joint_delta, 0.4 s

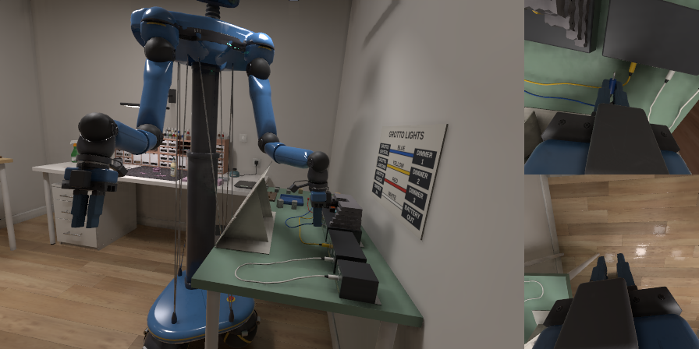R joints 17 18 85 0 -84 5, 592 -375 179, 31 -10 -95, -37 -93 -3, 22. L joints 9 17 73 -5 -87 50, 546 310 98, 4 10 -99, 86 -51 -1, 11. Torso joints 844. Base. Camera 1210 -215 422, -90 39 -20, 38 92 8

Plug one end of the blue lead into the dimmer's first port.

R500500500500500500500 L511534344504627499489 B500500500
